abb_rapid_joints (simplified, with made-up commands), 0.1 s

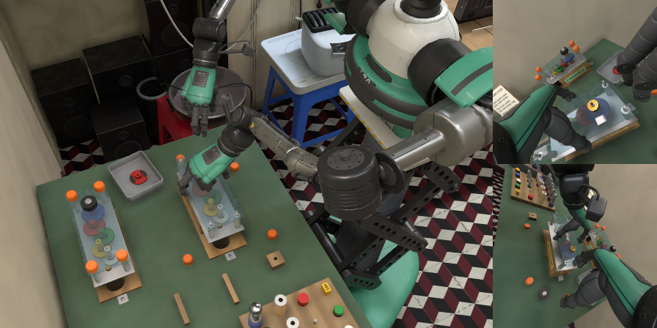R joints 66 84 -79 125 87 -42 -12, 395 -225 183, 0 0 -100, 64 77 0, 75, tips 15 3 126, 23 92 126, 7 94 125, -10 40 66, -21 40 59. L joints 92 11 -112 98 45 -69 105, 461 -77 130, 1 -7 -100, -100 -1 0, 92, tips 15 7 124, 24 -100 126, 7 -99 125, -10 -43 56, -22 -42 51. Torso joints 324. Base. Camera 664 627 1085, -26 -58 -77, -91 41 0
T_ROB_R: MoveAbsJ [66.3,84.0,-78.7,125.0,86.6,-42.5,-12.5], v10, fine, tool0;
T_ROB_R: g_MoveTo 74.7;
T_ROB_R: Set_thumb [15.2,3.2,126.3];
T_ROB_R: Set_index [23.3,92.1,125.9];
T_ROB_R: Set_middle [6.6,93.7,125.5];
T_ROB_R: Set_ring [-9.7,40.0,65.9];
T_ROB_R: Set_little [-21.0,39.6,59.0];
T_ROB_L: MoveAbsJ [91.5,11.4,-112.1,98.5,44.7,-69.0,105.4], v10, fine, tool0;
T_ROB_L: g_MoveTo 91.8;
T_ROB_L: Set_thumb [14.8,7.4,124.2];
T_ROB_L: Set_index [24.2,-99.7,126.3];
T_ROB_L: Set_middle [6.5,-99.2,125.5];
T_ROB_L: Set_ring [-10.4,-43.3,55.6];
T_ROB_L: Set_little [-22.1,-42.2,51.0];
Set_torso [324.5];
Set_base [0.0,0.0,0.0];

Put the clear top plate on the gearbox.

T_ROB_R: MoveAbsJ [65.0,84.4,-79.6,127.5,83.0,-41.0,-9.3], v100, fine, tool0;
T_ROB_R: g_MoveTo 62.9;
T_ROB_R: Set_thumb [15.2,6.2,124.3];
T_ROB_R: Set_index [23.3,82.1,125.9];
T_ROB_R: Set_middle [6.6,81.7,125.5];
T_ROB_R: Set_ring [-9.7,40.0,65.7];
T_ROB_R: Set_little [-21.5,39.6,58.4];
T_ROB_L: MoveAbsJ [92.3,9.4,-112.0,96.8,47.5,-71.4,102.4], v80, fine, tool0;
T_ROB_L: g_MoveTo 92.7;
T_ROB_L: Set_thumb [15.1,7.8,124.2];
T_ROB_L: Set_index [24.2,-101.3,125.3];
T_ROB_L: Set_middle [6.5,-101.3,125.5];
T_ROB_L: Set_ring [-10.6,-43.6,55.3];
T_ROB_L: Set_little [-21.4,-41.3,50.7];
